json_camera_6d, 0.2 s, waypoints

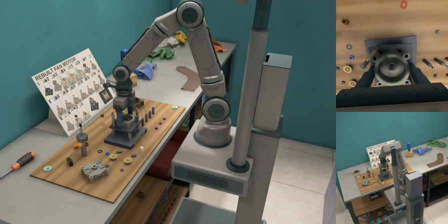R -183 32 1418, -2 88 48, 38 -44 81, 77. Base. Camera 827, 2 -87 -49
{"arm": {"position": [-0.183, 0.032, 1.418], "rotation": [-0.926, -0.197, 0.323, 0.378, -0.442, 0.814], "gripper": 0.077}, "base": [0.000, 0.000, 0.000]}

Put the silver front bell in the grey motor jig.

{"arm": {"position": [-0.183, 0.034, 1.418], "rotation": [-0.926, -0.196, 0.323, 0.378, -0.449, 0.810], "gripper": 0.091}, "base": [0.000, 0.000, 0.000]}
